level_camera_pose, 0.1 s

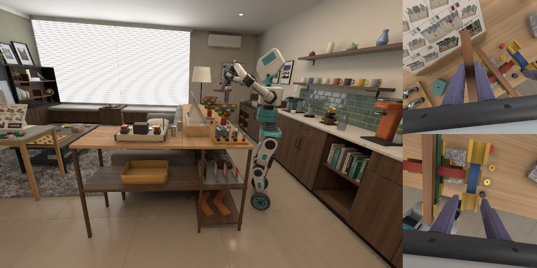R 284 256 1959, 1 100 0, -22 0 97, 46. L 206 116 1777, -39 91 13, 31 0 95, 19. Base. Camera 517, 1 31 95, 100 -5 0
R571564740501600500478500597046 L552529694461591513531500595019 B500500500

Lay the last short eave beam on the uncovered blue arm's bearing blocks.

R572556740 L552529694461591513531500595008
